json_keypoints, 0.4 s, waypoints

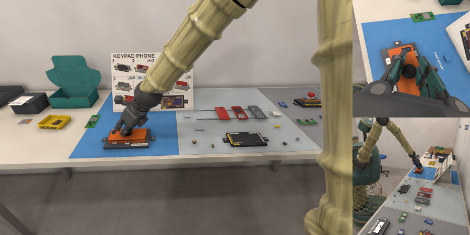R 712 14 61, 45 42 -79, 68 -74 0, 32. Base. Camera 134 -26 470, 80 -24 -56, -29 -96 0
{"arm": {"points": [657.9, -36.0, 155.5, 695.0, 33.1, 61.1, 729.9, -5.0, 61.1]}, "base": [0.0, 0.0, 0.000]}

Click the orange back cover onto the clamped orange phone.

{"arm": {"points": [660.7, -33.9, 135.0, 699.3, 33.2, 40.5, 730.4, -0.7, 40.3]}}
